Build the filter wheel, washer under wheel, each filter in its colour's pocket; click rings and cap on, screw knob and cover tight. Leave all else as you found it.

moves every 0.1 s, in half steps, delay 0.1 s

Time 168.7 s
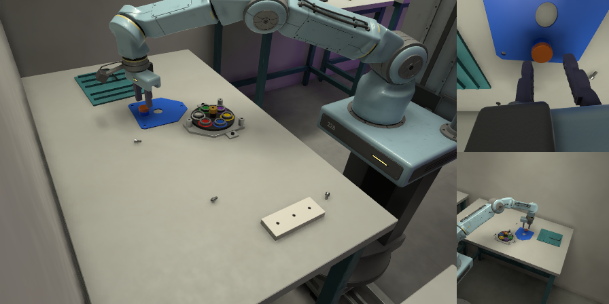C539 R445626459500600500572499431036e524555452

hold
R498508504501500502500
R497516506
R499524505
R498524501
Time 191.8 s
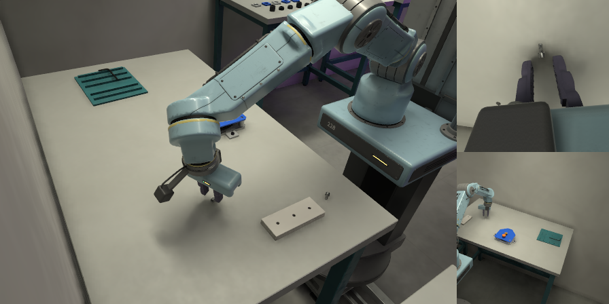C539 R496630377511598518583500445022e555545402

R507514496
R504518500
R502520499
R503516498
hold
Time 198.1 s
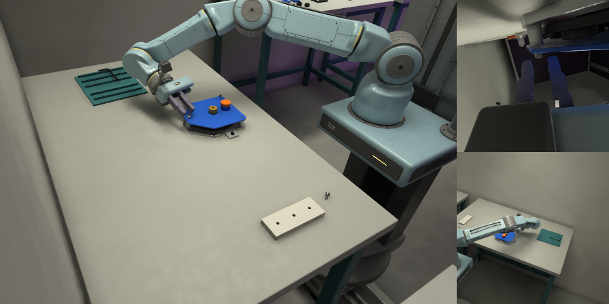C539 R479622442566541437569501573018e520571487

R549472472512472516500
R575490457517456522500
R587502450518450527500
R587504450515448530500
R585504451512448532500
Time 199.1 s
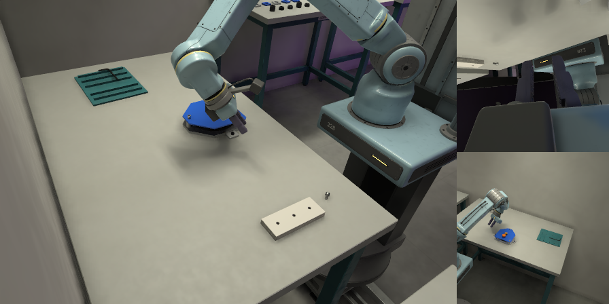C539 R519620418556583504491501600023e535531465

R577504445491448533500
R578504444488448532500
R578502444486450531500
R579502441483450531500
R578502439479450528500
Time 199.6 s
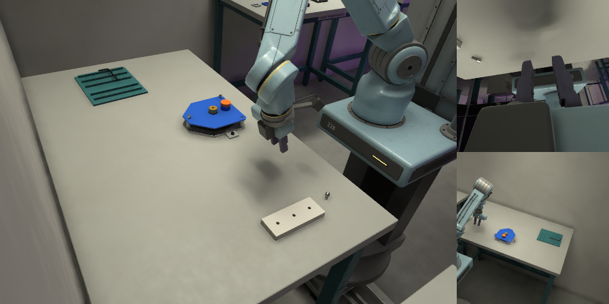C539 R540621403523596514445501584023e549516452

R577504437477450525500
R579504436474448524500e545474462
R578508439474450519500e543480462
R565524449477460516500e536492454
R548538463483472510500e524504449
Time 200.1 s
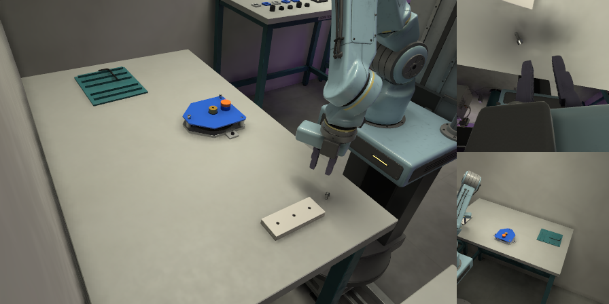C539 R562623386498600497413500549023e562508440

R526540481490484503500
R508532493497494502500
R498518501
R498506501
hold
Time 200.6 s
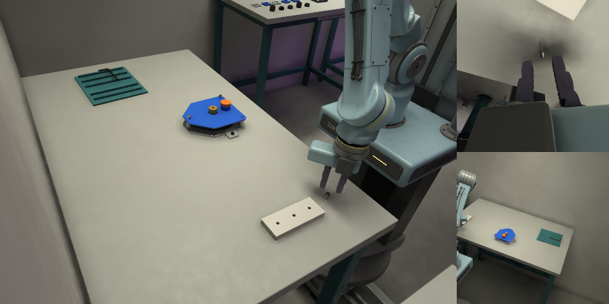C539 R567631383496599490408500540023e565510430

hold
R495504503500500500494
R491510505
R493516504
R498518501
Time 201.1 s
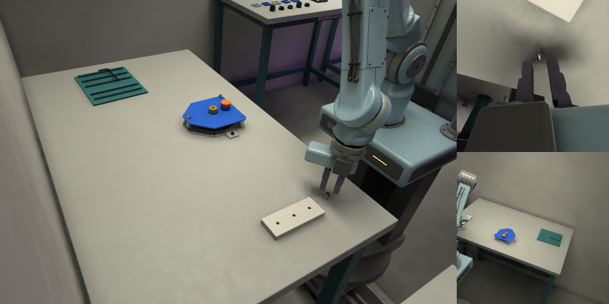C539 R565632383496599490408500540017e565511430

R498518501
R496514500
R497508502
R498502501
hold
R500502500500502500483
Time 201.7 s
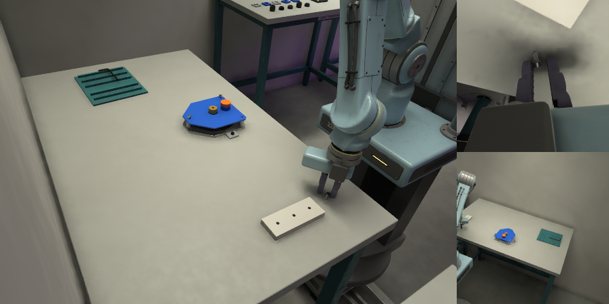C539 R565636384496599490408500540017e564513427

hold
hold
hold
hold
hold
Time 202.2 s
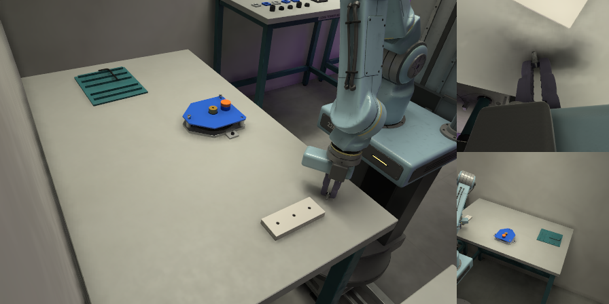C539 R565636384496599490409500540009e564513427

hold
hold
R493484511506498499500
R482468524513494495500
R469464546525492491500
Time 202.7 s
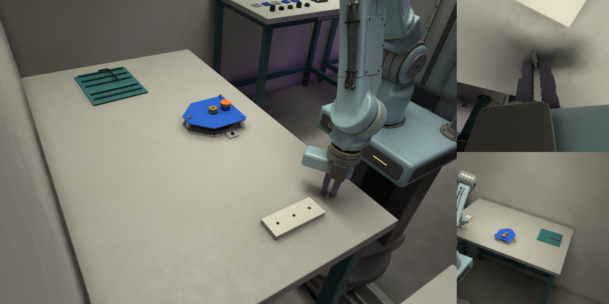C539 R564634384496600492408499540008e563513429

R460470560533488486500
R453472571539486484500
R445474585547484482500
R436478594553482484500e472520511
R433482596556480484500e476524495
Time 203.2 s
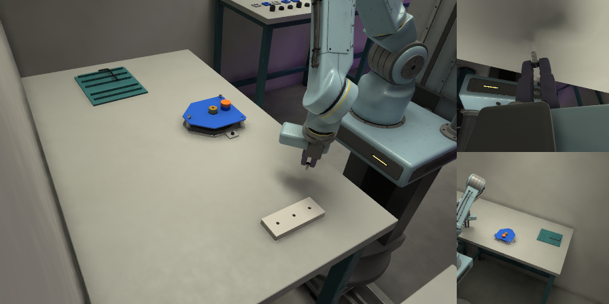C539 R553626402507597524404500530008e555514441

R431482597558480488500e483524482
R430486595557480490500
R427488597558480492500
R427490597559480494500
R430494591558480497500
